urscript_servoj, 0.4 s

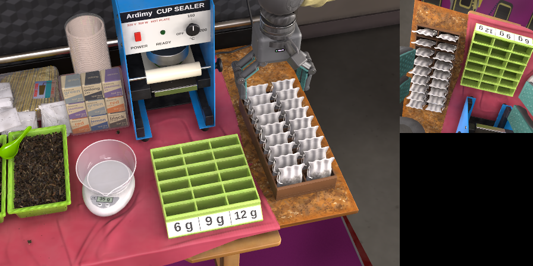R joints 127 54 82 114 119 102 -68, 585 -245 356, 1 1 -100, 78 63 1, 112. Torso joints 422. Base. Camera 235 639 1274, 34 -58 -74, -87 -48 -2
servoj([2.2186, 0.9471, 1.4333, 1.9844, 2.0734, 1.7819, -1.1909])
rq_move(0)
set_torso([0.422])
set_base([0.000, 0.000, 0.0000])

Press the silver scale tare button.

servoj([2.2166, 0.9327, 1.4247, 1.9835, 2.0589, 1.7699, -1.1599])
rq_move(91)
set_base([0.000, 0.000, 0.0002])
